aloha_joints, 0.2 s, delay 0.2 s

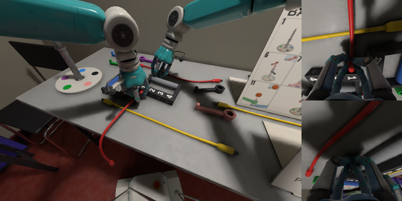R joints 70 21 -81 41 108 -63 -115, 553 -94 18, -10 36 -93, -75 58 31, 0, tips 0 -10 122, 10 0 123, 0 1 118, -9 0 123. L joints 68 17 -82 81 66 -72 -7, 430 2 22, 6 -7 -100, -6 99 -8, 13, tips 0 8 121, 14 0 122, 0 -18 124, -14 0 123. Torso joints 443. Base. Head -8 48. Camera 155 -11 294, 66 -9 -74, -14 -99 0
[1.191, 0.301, -1.427, 1.412, 1.157, -1.261, -0.121, 0.10, 0.000, 0.008, 0.121, 0.014, 0.000, 0.122, 0.000, -0.018, 0.124, -0.014, 0.000, 0.123, 1.217, 0.359, -1.407, 0.722, 1.880, -1.104, -2.013, 0.00, 0.000, -0.010, 0.122, 0.010, 0.000, 0.123, 0.000, 0.001, 0.118, -0.009, 0.000, 0.123, 0.443, 0.000, 0.000, 0.000, -0.140, 0.838]

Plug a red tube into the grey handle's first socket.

[1.188, 0.308, -1.429, 1.426, 1.155, -1.266, -0.110, 0.32, 0.000, 0.027, 0.123, 0.028, 0.000, 0.123, 0.000, -0.027, 0.123, -0.028, 0.000, 0.123, 1.219, 0.343, -1.395, 0.663, 1.888, -1.124, -2.058, 0.00, 0.000, -0.007, 0.121, 0.003, 0.000, 0.119, 0.000, 0.005, 0.121, 0.000, 0.000, 0.119, 0.443, 0.000, 0.000, 0.000, -0.138, 0.838]
